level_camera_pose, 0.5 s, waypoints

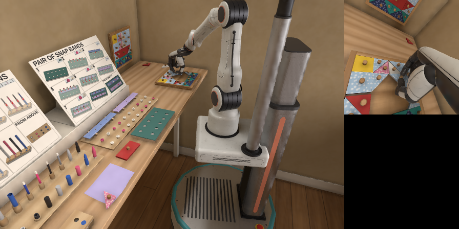R 23 610 1453, -3 100 4, -66 -5 75, 0, tips 24 51 154, 26 81 157, 9 62 99, -14 58 88, -30 56 80. Base. Camera 640, 0 54 84, 100 0 0
R506653613497600504434495575000t500500500i500500500m500500500r500500500l500500500 B500500500

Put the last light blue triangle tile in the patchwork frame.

R506655615497600504435495576000t500502500i500499499r500500501l501500500
